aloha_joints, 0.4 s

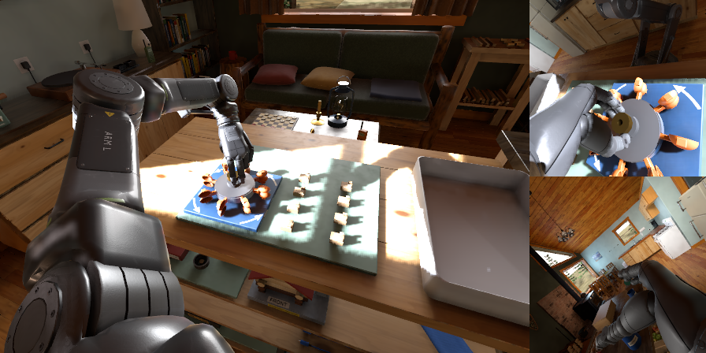R joints 30 132 23 130 -118 77 -21, 364 -353 601, 100 3 -9, 5 -97 23, 96, tips 15 -12 123, 21 106 124, 4 106 125, -13 107 122, -28 104 102. L joints -53 110 32 61 141 -97 -130, 359 544 89, -1 1 -100, 34 94 1, 34, tips 14 -24 125, 24 -72 126, 6 -73 126, -10 -43 56, -22 -42 51. Torso joints 273. Base. Head 49 38. Camera 76 66 533, 49 59 -64, 75 -66 -4
[-0.926, 1.922, 0.555, 1.070, 2.462, -1.692, -2.266, 0.35, 0.014, -0.024, 0.125, 0.024, -0.072, 0.126, 0.006, -0.073, 0.126, -0.010, -0.043, 0.056, -0.022, -0.042, 0.051, 0.521, 2.312, 0.409, 2.266, -2.057, 1.345, -0.362, 1.00, 0.015, -0.012, 0.123, 0.021, 0.106, 0.124, 0.004, 0.106, 0.125, -0.013, 0.107, 0.122, -0.028, 0.104, 0.102, 0.273, 0.000, 0.000, 0.000, 0.849, 0.657]

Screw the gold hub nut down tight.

[-0.518, 1.488, 0.581, 1.381, 2.121, -1.404, -1.344, 0.38, 0.014, -0.022, 0.124, 0.024, -0.073, 0.125, 0.006, -0.073, 0.125, -0.010, -0.041, 0.060, -0.022, -0.041, 0.055, 0.520, 2.312, 0.409, 2.266, -2.057, 1.345, -0.362, 1.00, 0.015, -0.012, 0.123, 0.021, 0.106, 0.124, 0.004, 0.106, 0.125, -0.013, 0.107, 0.122, -0.028, 0.104, 0.102, 0.273, 0.000, 0.000, 0.000, 0.847, 0.657]
